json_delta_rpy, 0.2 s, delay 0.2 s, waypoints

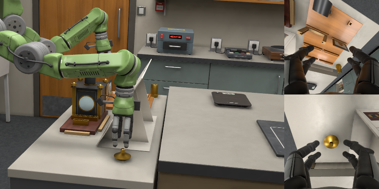R 618 -214 71, 0 0 -100, 0 100 0, 63, tips 18 -39 147, 18 39 147, -18 39 147, -18 -39 147. L 439 467 172, 18 8 -98, -38 92 0, 93, tips 18 54 147, 18 -54 146, -18 -54 147, -18 54 147. Base. Camera 768 -1437 543, -7 97 -25, 99 9 6

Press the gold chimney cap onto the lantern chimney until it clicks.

{"right": {"position": {"x": 1.3, "y": -0.9, "z": -6.7}, "grip": 0.49, "thumb": {"thumb_x": 0.0, "thumb_y": 0.4, "thumb_z": 0.0}, "index": {"index_x": 0.0, "index_y": -0.1, "index_z": 0.1}, "middle": {"middle_x": 0.0, "middle_y": 0.3, "middle_z": 0.0}, "ring": {"ring_x": 0.0, "ring_y": 0.2, "ring_z": 0.1}}, "left": {"position": {"x": -0.5, "y": 0.1, "z": 0.1}, "thumb": {"thumb_x": 0.0, "thumb_y": 0.2, "thumb_z": 0.0}, "index": {"index_x": 0.0, "index_y": -0.3, "index_z": 0.0}, "middle": {"middle_x": 0.0, "middle_y": -0.3, "middle_z": 0.0}, "ring": {"ring_x": 0.0, "ring_y": 0.3, "ring_z": 0.0}}, "base": {"forward": 0.0, "left": 0.1, "turn_left": 0.1}}
